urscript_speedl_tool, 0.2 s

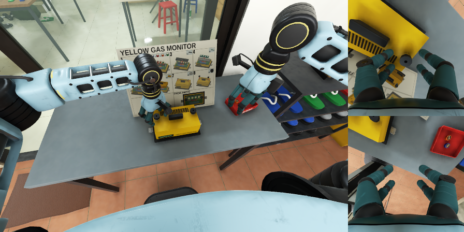R 225 338 280, 0 100 0, 80 0 59, 51, tips 18 -33 131, 19 34 131, -19 33 131, -19 -34 131. L -73 449 302, 0 100 0, -74 0 -68, 50, tips 19 33 131, 19 -33 131, -19 -33 131, -19 33 131. Base. Head -11 56. Camera 550, 0 83 56, 100 0 0

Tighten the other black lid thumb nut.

speedl(in_tool([0.000, 0.000, 0.000, 0.00, 0.00, 0.00]), a=5) # right
rq_move(141) # right
set_thumb([0.000, 0.000, 0.000]) # right
set_index([0.000, 0.000, 0.000]) # right
set_middle([0.000, 0.000, 0.000]) # right
set_ring([0.000, 0.000, 0.000]) # right
speedl(in_tool([0.002, 0.003, -0.074, 0.00, 0.00, 0.00]), a=5) # left
rq_move(141) # left
set_thumb([0.000, 0.000, 0.000]) # left
set_index([0.000, 0.000, 0.000]) # left
set_middle([0.000, 0.000, 0.000]) # left
set_ring([0.000, 0.000, 0.000]) # left
set_base([0.000, 0.000, 0.00])
set_head([0.00, 0.00])
